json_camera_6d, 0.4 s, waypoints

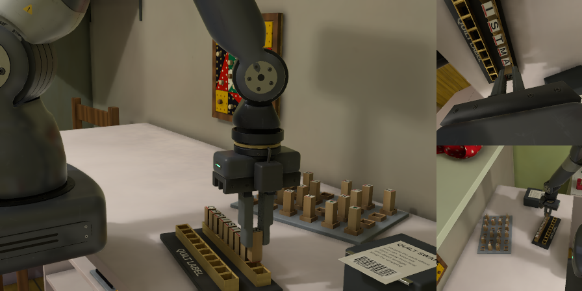R 51 126 729, -1 98 22, 93 -7 37, 15. Base. Camera 351, 1 -98 -21
{"arm": {"position": [0.051, 0.126, 0.729], "rotation": [-0.374, -0.204, 0.905, 0.927, -0.073, 0.367], "gripper": 0.015}, "base": [0.000, 0.000, 0.000]}

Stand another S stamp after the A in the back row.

{"arm": {"position": [0.051, 0.143, 0.734], "rotation": [-0.375, -0.204, 0.905, 0.927, -0.074, 0.367], "gripper": 0.000}, "base": [0.000, 0.000, 0.000]}
